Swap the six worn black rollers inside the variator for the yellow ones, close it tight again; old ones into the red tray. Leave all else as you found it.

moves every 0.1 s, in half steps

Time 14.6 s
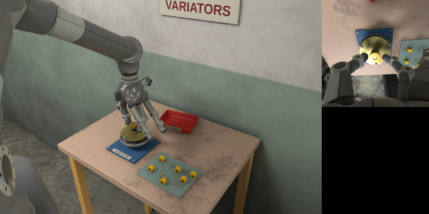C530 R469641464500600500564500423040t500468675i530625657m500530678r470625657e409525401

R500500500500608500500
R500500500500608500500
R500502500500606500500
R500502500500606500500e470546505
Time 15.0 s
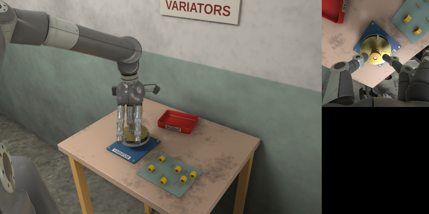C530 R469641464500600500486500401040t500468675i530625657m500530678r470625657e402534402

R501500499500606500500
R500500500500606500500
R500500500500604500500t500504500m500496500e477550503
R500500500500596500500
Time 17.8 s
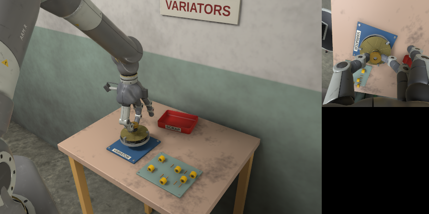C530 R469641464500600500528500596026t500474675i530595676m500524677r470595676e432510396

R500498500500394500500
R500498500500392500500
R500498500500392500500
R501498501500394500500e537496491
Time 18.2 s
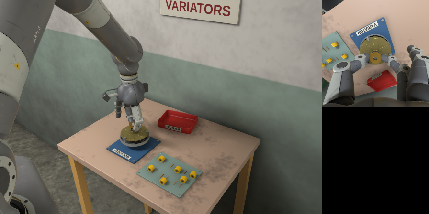C530 R469641464500600500448500585026t500474675i530595676m500524677r470595676e442508394

R500498500500392500500
R500498500500392500500
R500498500500394500500
R500498500500394500500
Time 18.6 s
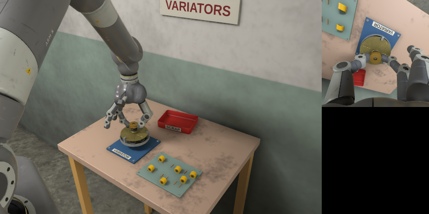C530 R469641464500600500402500519026t500474675i530595676m500524677r470595676e451507391

R500498500500392500500e532502492
R500498500500392500500
R500498500500396500500t500517494m500474490
R500498500500404500500t500503499m500495499
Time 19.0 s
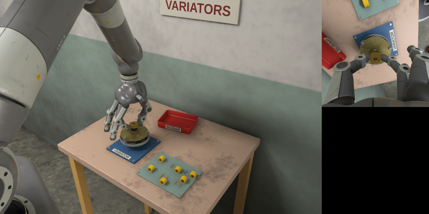C530 R469641464500600500419500441026t500474675i530595676m500524677r470595676e459508389

R500498500500424500500t500499500m500501500
R500498500500460500500t500497500m500502500
Rt500497500m500502500
R499500499t500497500
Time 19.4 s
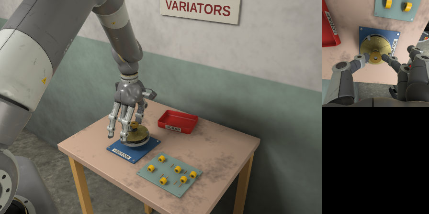C530 R469640464500600500446500416033t500471675i530595676m500527678r470595676e463508388

Rm500501499
Rt500499500i500504498m500502500r500504498
R500500500500504500500t500499500i500516492r500516491
R500500500500538500500t500498500i500520489m500502500r500520489
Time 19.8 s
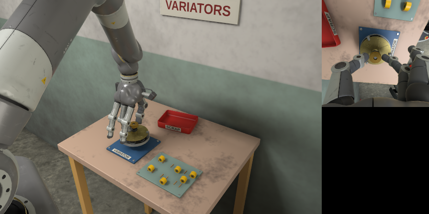C530 R469640464500600500444500417036t500470675i530600674m500529678r470599674e462508388

R500500500500582500500i500518489m500502500r500520488e466494509
R500500500500604500500i500510492r500515489
R499498499500606500500i500507495r500510492
R501500499500606500500i500505496
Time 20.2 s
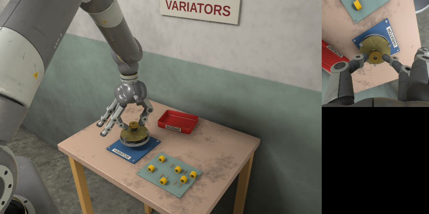C530 R469640464500600500403500474039t500468675i530616664m500530678r470620662e455507390

R500500500500608500500
R500500500499608499500i500506495r500503497
R500500500499608499500e455502512
R500500500500608500500i500503497
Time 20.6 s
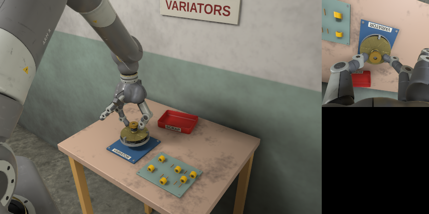C530 R469640464500600500416500555039t500468675i530623659m500530678r470623659e446507393

R500500500500606500500r500503497
R501500499500606500500i500502498r500504496
R501500499500606500500i500504497e455508509
R500498500500606500500
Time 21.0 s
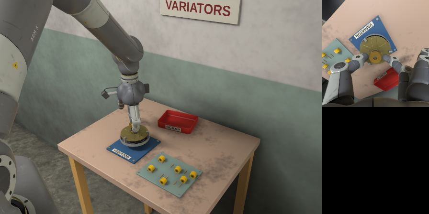C530 R470641464500600500484500599039t500468675i530623659m500530678r470622660e438509395

R499500499500608500500i500502498
R500500497500608500500
R501500499500606500500
R500500500500606500500e454520511
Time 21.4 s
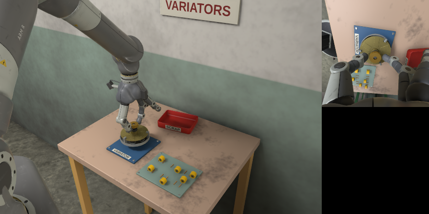C530 R469640464500600500562500578039t500468675i530625657m500530678r470622660e429512397

R500500500500606500500
R499500501500608500500
R501500499500608500500
R501500499500606500500
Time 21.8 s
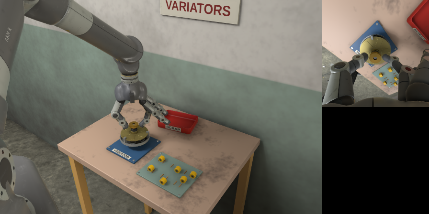C530 R470640464500600500600500506039t500468675i530625657m500530678r470622660e419517399

R499500499500606500500e455534509
R499500499499606499500
R500500500499606499500
R500500500500608500500
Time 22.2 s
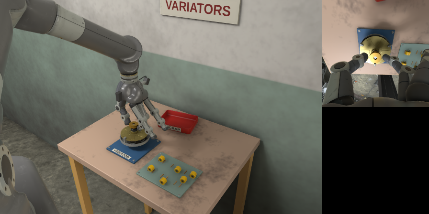C530 R469640464500600500572500431039t500468675i530625657m500530678r470622660e410524401

R500502500500608500500
R500502500500606500500
R500500500501606499500e465544505
R501500499500608500500
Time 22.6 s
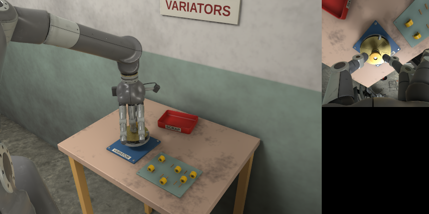C530 R469640464500600500497500400039t500468675i530625657m500530678r470622660e403533402

R499500499500608500500
R500500500500606500500
R500500500500606500500t500501500m500498500r500503497
R500500500500600500500t500504500m500496500e482548505
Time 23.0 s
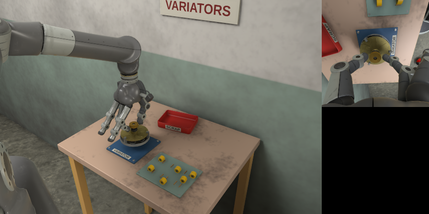C530 R469640464500600500424500435039t500468675i530625657m500530678r470622660e397542403

R500500500500590500500
R500500500500558500500m500496500
R500500500500518500500t500504501m500496501
R501500499500464500500m500496500
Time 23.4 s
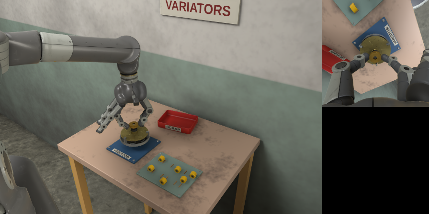C530 R469640464500600500403500474031t500471675i530625657m500526678r470621660e395549403

R501500499500418500500t500499500m500499500
R501500499500396500500t500508497i500497502m500487495r500502498
R501500499500392500500t500519492i500493506m500471487r500499501e520456497
R501498499500392500500t500529488i500493506m500457478r500495504
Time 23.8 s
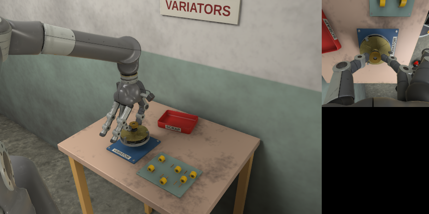C530 R469641464500600500444500417028t500473675i530622659m500524677r470620662e399539403

R500498500500392500500i500492506m500459479r500493505
R500496500500392500500i500492506m500459479r500492506e525460497
R500496500500392500500i500492506r500492506
R500498500500392500500i500492505r500492505
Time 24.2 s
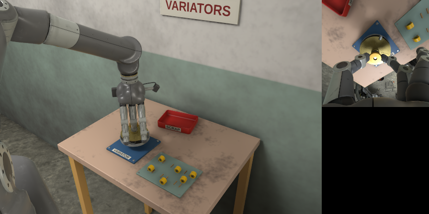C530 R469641464500600500524500403026t500474675i530613666m500523677r470612668e405530402

R500496500500392500500i500492505r500495503
R500496500500392500500i500492505
R500496500500392500500i500492505r500496502e534466491
R500496500501394501500i500492504r500495503
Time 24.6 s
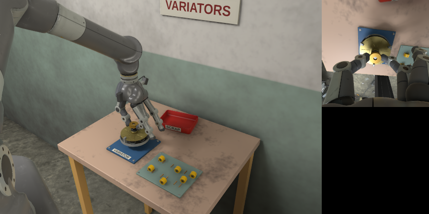C530 R469641464500600500588499453026t500474675i530603672m500523677r470606671e413522400

R500496500501394501500
R500498500500392500500i500496502r500495502
R500496500500392500500i500496502r500497501
R500496500500392500500e538476492
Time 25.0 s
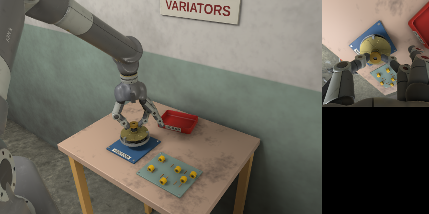C530 R469641464500600500594500534026t500474675i530597676m500523677r470599674e422515398

R500498500500394500500r500496502
R500498500500394500500
R500496500499392501500
R500496500499392501500
